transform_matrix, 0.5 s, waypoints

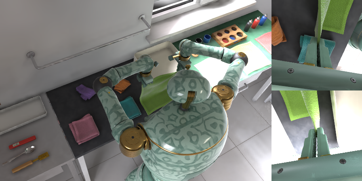R 433 -316 173, -1 3 -100, 100 -1 -1, 5. L 434 -61 175, -1 -5 -100, -100 2 1, 3. Base. Camera -288 493 1451, 46 -32 -83, -49 -87 6
right matrix: 0.013 1.000 -0.007 0.433 0.999 -0.013 0.032 -0.316 0.032 -0.008 -0.999 0.173; gripper: 0.005
left matrix: -0.016 -1.000 -0.006 0.434 -0.999 0.016 -0.046 -0.061 0.046 0.006 -0.999 0.175; gripper: 0.003
base: 0.000 0.000 0.000

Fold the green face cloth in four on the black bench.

right matrix: 0.014 1.000 -0.003 0.463 0.999 -0.014 0.031 -0.316 0.031 -0.003 -1.000 0.145; gripper: 0.007
left matrix: -0.016 -1.000 -0.005 0.464 -0.999 0.016 -0.047 -0.061 0.048 0.005 -0.999 0.148; gripper: 0.000
